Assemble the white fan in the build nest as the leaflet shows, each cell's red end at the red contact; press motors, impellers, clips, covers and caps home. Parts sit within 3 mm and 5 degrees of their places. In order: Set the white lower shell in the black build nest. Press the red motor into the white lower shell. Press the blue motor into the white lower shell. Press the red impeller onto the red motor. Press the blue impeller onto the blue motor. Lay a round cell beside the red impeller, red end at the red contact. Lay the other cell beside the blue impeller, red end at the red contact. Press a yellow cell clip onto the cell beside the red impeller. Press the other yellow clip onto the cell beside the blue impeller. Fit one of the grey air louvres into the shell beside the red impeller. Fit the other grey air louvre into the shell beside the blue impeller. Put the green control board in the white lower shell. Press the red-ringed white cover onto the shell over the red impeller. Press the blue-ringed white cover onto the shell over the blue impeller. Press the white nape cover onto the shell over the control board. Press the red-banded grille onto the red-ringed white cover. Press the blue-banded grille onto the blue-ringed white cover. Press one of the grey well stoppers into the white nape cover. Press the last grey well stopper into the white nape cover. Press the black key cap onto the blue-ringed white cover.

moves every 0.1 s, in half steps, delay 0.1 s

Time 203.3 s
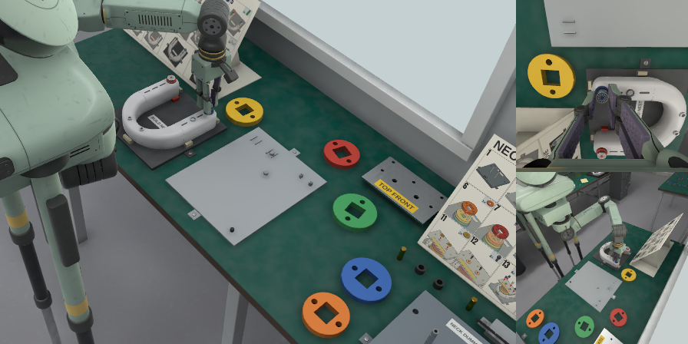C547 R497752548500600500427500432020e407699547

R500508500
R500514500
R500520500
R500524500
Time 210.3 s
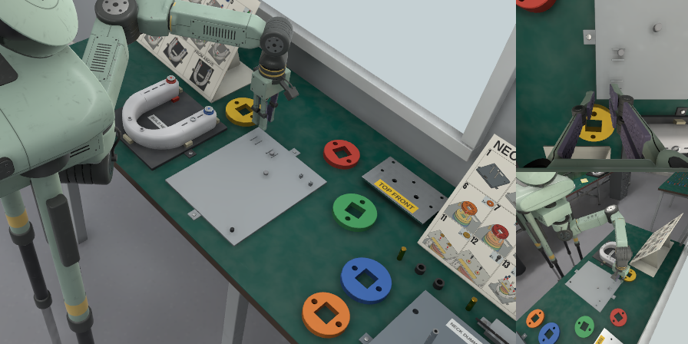C547 R533758544500600500427500432025e443699552

hold
hold
R506490485
R511484464
R520490433
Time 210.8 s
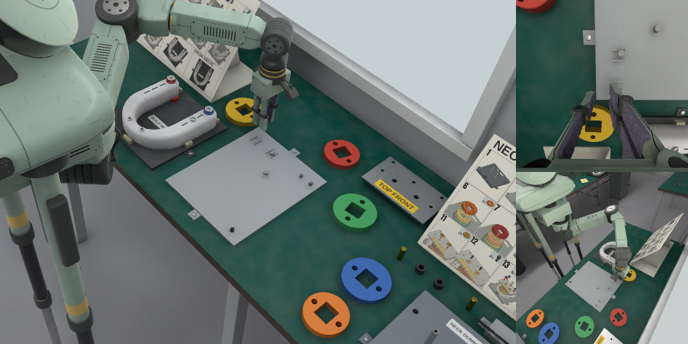C547 R533758543500600500427500432025e443698552

R527506414
R525528426
R514544456
R505538481
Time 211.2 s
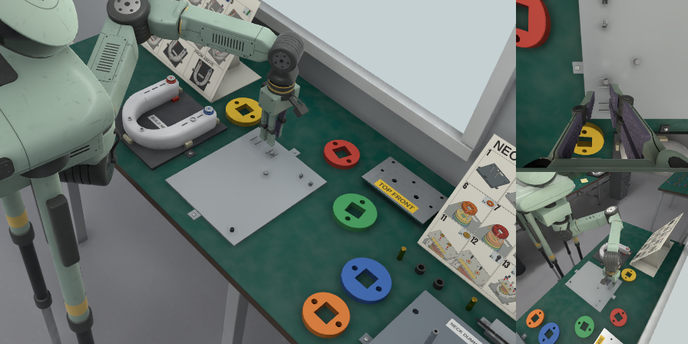C547 R538758528500600500427500432025e451697551

R502518494
R500504500
hold
hold
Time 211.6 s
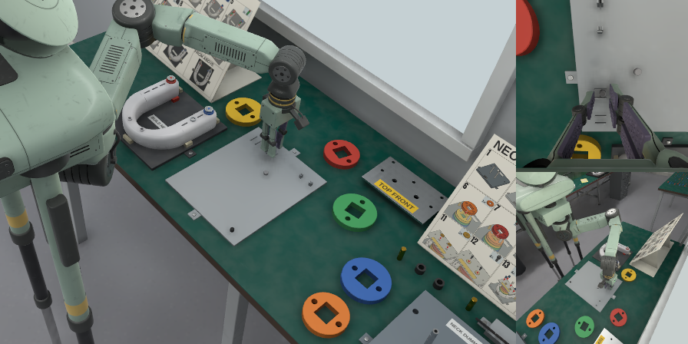C547 R539763526500600500427500432025e452699551

hold
R498478506
R494458517
R484456549
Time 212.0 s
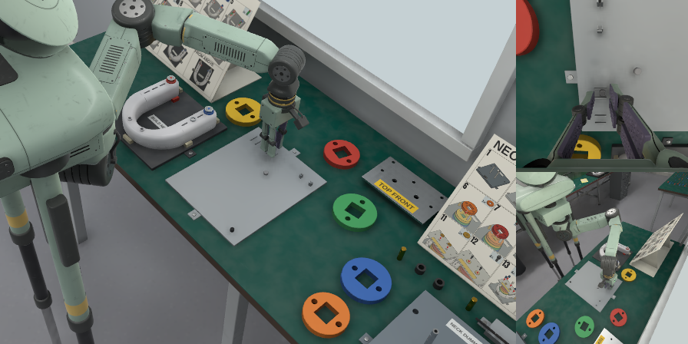C547 R539762526500600500427500432025e452699551

R475474580
R473494584500498500500
R480508565
R489512536
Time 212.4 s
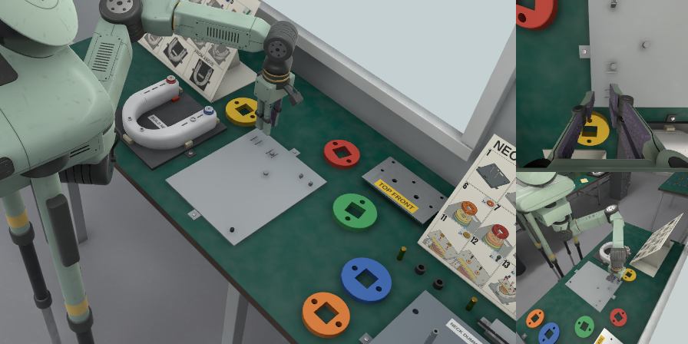C547 R534756539500600500427500431025e445697552

R496510511
hold
hold
hold
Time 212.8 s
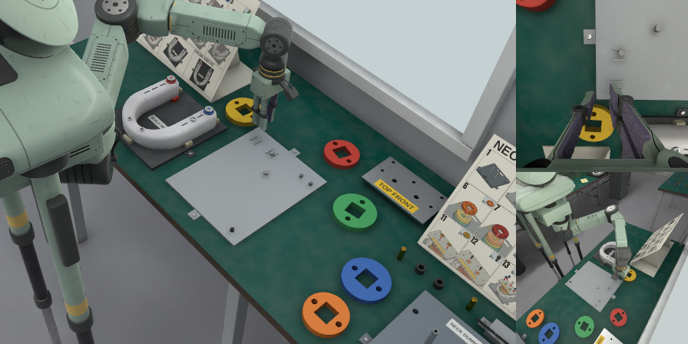C547 R533758544500600500427500431025e443699552

hold
R506490483
R511484464
R522490434
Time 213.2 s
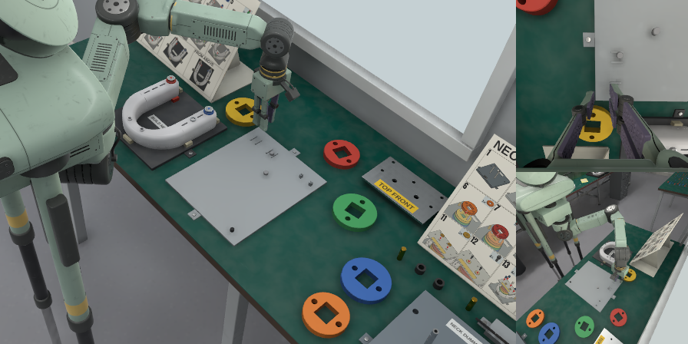C547 R534757542500600500427500431025e443698552

R527506414
R523530425
R514544456
R507536481
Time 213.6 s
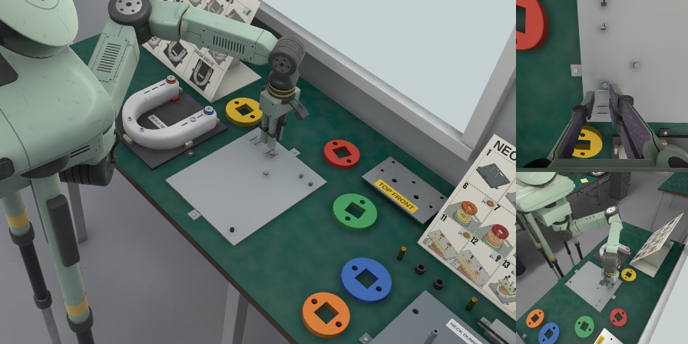C547 R538760527500600501427500431025e451697551

R502518494
hold
hold
hold
